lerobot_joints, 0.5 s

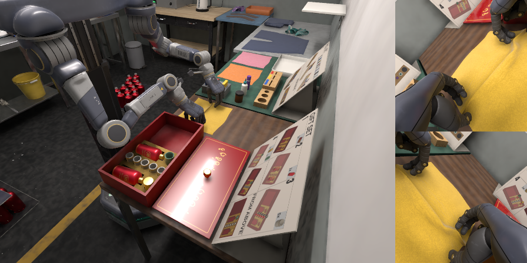R joints 1 39 -81 93 5 -83 67, 392 109 15, 0 0 -100, 96 28 0, 38, tips 15 12 124, 24 67 125, 6 63 125, -10 40 66, -21 38 60. L joints 104 50 -107 109 54 -53 -11, 397 307 15, 0 0 -100, -94 34 0, 24, tips 15 -23 125, 24 -67 126, 6 -57 125, -10 -40 66, -21 -39 59. Torso joints 579. Base. Camera 759 -550 631, -35 66 -66, 88 47 0
{"right_j1.pos": 1.0, "right_j2.pos": 39.0, "right_j3.pos": -80.5, "right_j4.pos": 92.7, "right_j5.pos": 5.0, "right_j6.pos": -82.7, "right_j7.pos": 66.7, "right_grip.pos": 39, "right_thumb_x.pos": 14.7, "right_thumb_y.pos": 12.4, "right_thumb_z.pos": 124.2, "right_index_x.pos": 24.3, "right_index_y.pos": 67.3, "right_index_z.pos": 125.4, "right_middle_x.pos": 6.3, "right_middle_y.pos": 62.9, "right_middle_z.pos": 124.9, "right_ring_x.pos": -9.9, "right_ring_y.pos": 39.8, "right_ring_z.pos": 65.9, "right_little_x.pos": -21.2, "right_little_y.pos": 38.5, "right_little_z.pos": 59.5, "left_j1.pos": 104.1, "left_j2.pos": 50.1, "left_j3.pos": -107.3, "left_j4.pos": 108.8, "left_j5.pos": 53.6, "left_j6.pos": -53.1, "left_j7.pos": -10.9, "left_grip.pos": 25, "left_thumb_x.pos": 14.9, "left_thumb_y.pos": -23.5, "left_thumb_z.pos": 124.8, "left_index_x.pos": 24.1, "left_index_y.pos": -67.3, "left_index_z.pos": 125.5, "left_middle_x.pos": 6.4, "left_middle_y.pos": -57.1, "left_middle_z.pos": 125.3, "left_ring_x.pos": -9.5, "left_ring_y.pos": -40.2, "left_ring_z.pos": 65.8, "left_little_x.pos": -21.1, "left_little_y.pos": -38.9, "left_little_z.pos": 59.3, "t1.pos": 578.9, "forward.pos": 0.0, "left.pos": 0.0, "turn_left.pos": 0.0}

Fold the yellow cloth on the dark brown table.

{"right_j1.pos": 1.0, "right_j2.pos": 38.7, "right_j3.pos": -80.7, "right_j4.pos": 92.1, "right_j5.pos": 4.9, "right_j6.pos": -82.5, "right_j7.pos": 66.7, "right_grip.pos": 31, "right_thumb_x.pos": 14.8, "right_thumb_y.pos": 11.8, "right_thumb_z.pos": 124.3, "right_index_x.pos": 23.8, "right_index_y.pos": 58.2, "right_index_z.pos": 125.6, "right_middle_x.pos": 6.3, "right_middle_y.pos": 55.2, "right_middle_z.pos": 125.0, "right_ring_x.pos": -9.9, "right_ring_y.pos": 39.9, "right_ring_z.pos": 65.6, "right_little_x.pos": -21.0, "right_little_y.pos": 38.4, "right_little_z.pos": 59.5, "left_j1.pos": 104.3, "left_j2.pos": 49.9, "left_j3.pos": -107.7, "left_j4.pos": 108.2, "left_j5.pos": 53.4, "left_j6.pos": -52.6, "left_j7.pos": -11.4, "left_grip.pos": 8, "left_thumb_x.pos": 14.8, "left_thumb_y.pos": -34.2, "left_thumb_z.pos": 124.0, "left_index_x.pos": 23.8, "left_index_y.pos": -66.6, "left_index_z.pos": 125.4, "left_middle_x.pos": 6.5, "left_middle_y.pos": -46.8, "left_middle_z.pos": 125.6, "left_ring_x.pos": -9.5, "left_ring_y.pos": -40.2, "left_ring_z.pos": 65.8, "left_little_x.pos": -20.9, "left_little_y.pos": -38.8, "left_little_z.pos": 59.4, "t1.pos": 578.2, "forward.pos": -0.1, "left.pos": 0.0, "turn_left.pos": 0.0}
